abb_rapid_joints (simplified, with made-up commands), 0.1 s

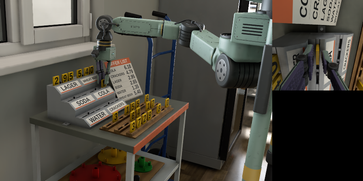R joints 43 101 -91 75 -79 92 -68, 833 -59 118, 0 0 -100, -99 -17 0, 16. Torso joints 619. Base. Camera -98 968 485, 57 -77 -28, -80 -60 5
MoveAbsJ [43.4,100.7,-90.7,74.6,-79.4,92.0,-68.4], v10, fine, tool0;
g_MoveTo 16.0;
Set_torso [619.1];
Set_base [0.0,0.0,0.0];

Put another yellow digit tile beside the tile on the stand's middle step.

MoveAbsJ [43.4,101.5,-90.1,74.3,-78.8,92.9,-68.6], v50, fine, tool0;
